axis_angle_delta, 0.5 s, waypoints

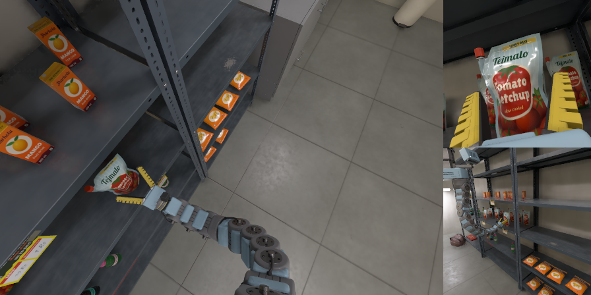R 528 240 123, 67 55 50, 63 -77 0, 92. Base. Camera 272 -21 818, 34 -14 -93, -38 -93 0

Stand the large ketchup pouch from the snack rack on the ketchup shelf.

position: -5.1 -4.2 0.0; rotation: 0.79 -0.61 0.09 0.5
base: 0.0 0.0 0.0
